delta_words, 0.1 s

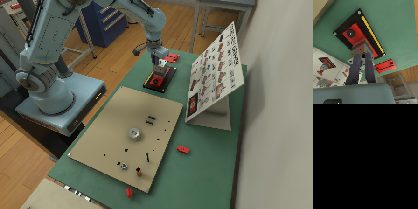R -21 508 697, -1 100 0, -73 0 69, 13. Base. Camera 602, -1 77 64, 100 2 0

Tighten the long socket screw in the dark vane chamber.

R left 2 near 2 ccw 26 B500500500
